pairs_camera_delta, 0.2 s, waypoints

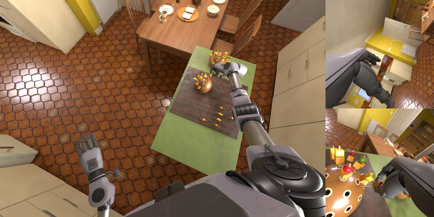R 406 -280 882, -5 24 97, -36 -91 20, 1, tips 14 36 124, 21 58 125, 5 45 63, -12 43 56, -28 40 51. L -355 186 549, -63 -27 73, -1 94 34, 96, tips 15 12 123, 26 -105 124, 5 -106 125, -16 -106 122, -40 -102 103. Base. Camera 840, 0 -31 -95

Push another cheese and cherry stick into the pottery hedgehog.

R: position x=-2 y=+1 z=+1 rotation rx=-0.1 ry=-0.1 rz=+0.0 grip=-1 thumb thumb_x=+8 thumb_y=+24 thumb_z=-9 index index_x=-2 index_y=-24 index_z=-12 middle middle_x=+0 middle_y=-1 middle_z=+1 ring ring_x=+0 ring_y=+0 ring_z=+0 little little_x=+0 little_y=-1 little_z=+0 | L: position x=-1 y=+0 z=+0 middle middle_x=+0 middle_y=+0 middle_z=+0 | base forward=+0 left=+0 turn_left=+0.0
